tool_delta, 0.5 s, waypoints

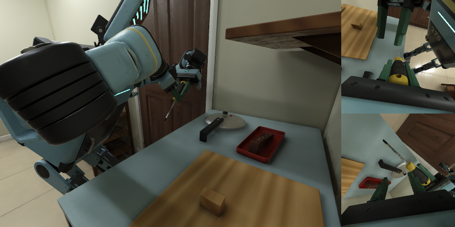R 16 128 586, 44 75 50, -36 -36 86, 54. L 32 142 665, -46 71 -53, -76 0 65, 33. Base. Camera 349, -1 33 94, 100 3 0

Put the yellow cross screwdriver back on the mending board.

R507543491495494432500 L500500500500501500467 B500500500
